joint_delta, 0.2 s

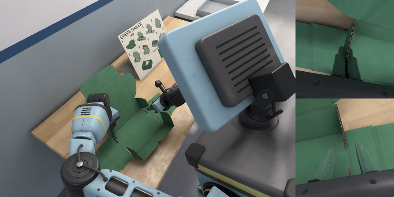R joints 110 33 -100 122 40 -82 94, 513 -101 82, 63 2 -78, 3 -100 -1, 40. L joints 117 23 -102 75 100 -84 52, 561 136 64, -13 0 -99, 2 -100 0, 2. Torso joints 414. Base. Camera 134 380 834, 42 -51 -75, -77 -64 0

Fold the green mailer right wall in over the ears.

R492505491565483455544500 L515541482615424563584498 B500500500
